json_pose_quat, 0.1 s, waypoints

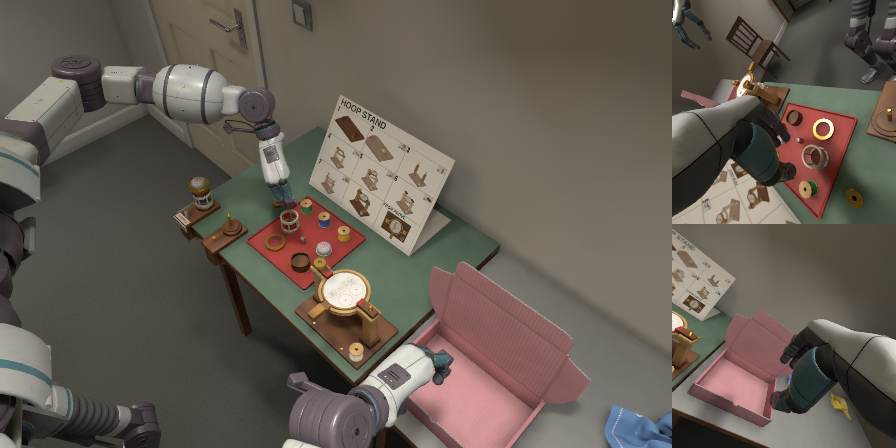R 666 -324 323, 34 3 -94, 88 34 33, 56, tips 21 20 153, 30 96 155, 6 96 154. L 644 376 152, 27 7 -96, 14 98 11, 40, tips 21 -28 154, 33 -88 154, 9 -88 154. Base. Camera 430 -628 1164, 22 62 -75, 93 -36 -3
{"right": {"position": [0.666, -0.324, 0.323], "rotation": [0.134, 0.564, 0.807, 0.111], "gripper": 0.056, "thumb": [0.021, 0.020, 0.153], "index": [0.030, 0.096, 0.155], "middle": [0.006, 0.096, 0.154]}, "left": {"position": [0.644, 0.376, 0.152], "rotation": [0.131, 0.075, 0.987, 0.045], "gripper": 0.040, "thumb": [0.021, -0.028, 0.154], "index": [0.033, -0.088, 0.154], "middle": [0.009, -0.088, 0.154]}, "base": [0.000, 0.000, 0.000]}

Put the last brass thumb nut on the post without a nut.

{"right": {"position": [0.667, -0.324, 0.324], "rotation": [0.134, 0.564, 0.807, 0.110], "gripper": 0.055, "thumb": [0.022, 0.020, 0.153]}, "left": {"position": [0.647, 0.439, 0.122], "rotation": [0.064, -0.065, 0.996, 0.017]}}
